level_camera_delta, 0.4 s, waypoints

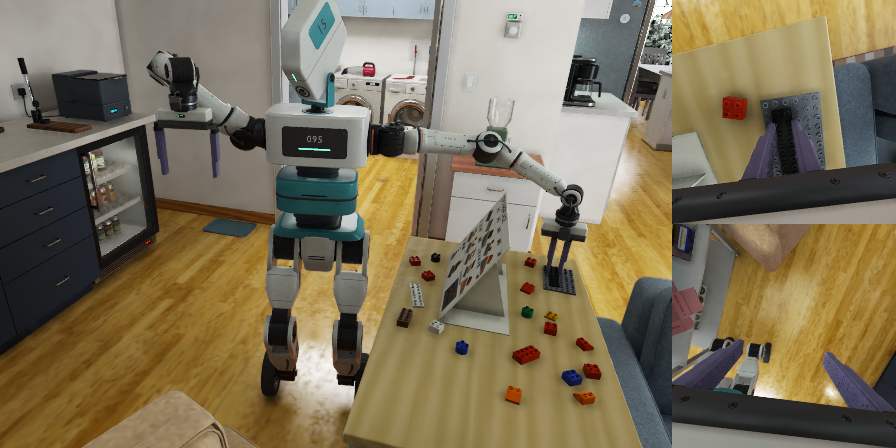R -378 419 1245, 0 100 0, -100 0 8, 128. L 754 783 1421, 0 100 1, 94 0 -35, 25. Base. Camera 812, 1 41 91, 100 -3 0

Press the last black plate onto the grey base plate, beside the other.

R501500500 L500515500500500500475 B500500500
